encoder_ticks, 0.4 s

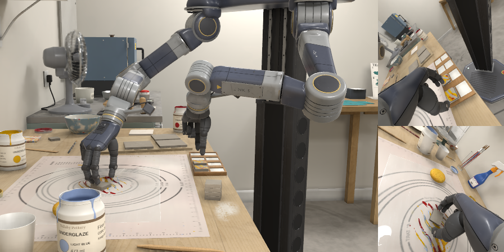R joints 27 54 -83 72 32 -54 38, 596 -69 891, 0 0 -100, 97 26 0, 47, tips 15 15 124, 24 77 125, 7 78 126, -10 40 66, -22 39 59. L joints 34 52 -87 95 87 -84 -73, 322 19 936, 0 0 -100, 66 75 0, 46, tips 15 -17 124, 24 -77 125, 6 -77 125, -10 -40 66, -22 -39 59. Torso joints 670. Base. Camera 1186 841 1206, -69 -70 -17, -71 70 0
2352,2665,1101,2870,2411,1435,2483,47,15,15,124,24,77,125,7,78,126,-10,40,66,-22,39,59,2429,2635,1056,3130,3037,1092,1219,46,15,-17,124,24,-77,125,6,-77,125,-10,-40,66,-22,-39,59,670,0,0,2048

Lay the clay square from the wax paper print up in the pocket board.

2328,2661,1108,2826,2412,1462,2475,48,15,15,124,24,77,125,6,78,125,-10,40,66,-21,39,59,2430,2634,1055,3130,3036,1092,1218,45,15,-17,124,24,-78,125,6,-77,125,-10,-40,66,-22,-39,59,671,0,0,2048
